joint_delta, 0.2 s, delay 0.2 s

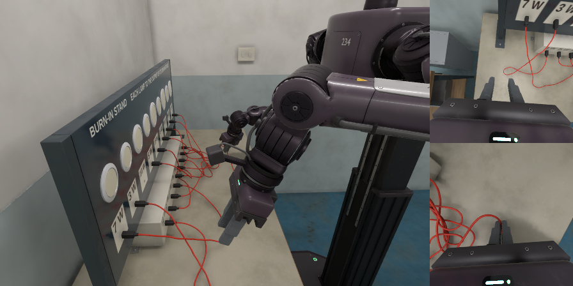R joints -20 25 4 104 -10 -72 73, 404 -405 40, 24 -34 -91, -82 -57 0, 3. L joints 41 81 -43 120 -71 -20 121, 466 345 258, 41 0 -91, 0 -100 0, 30. Torso joints 849. Base. Camera 495 669 596, -3 -90 -43, -100 3 -1

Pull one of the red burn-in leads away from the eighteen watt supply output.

R503510481474508525511497 B500500500
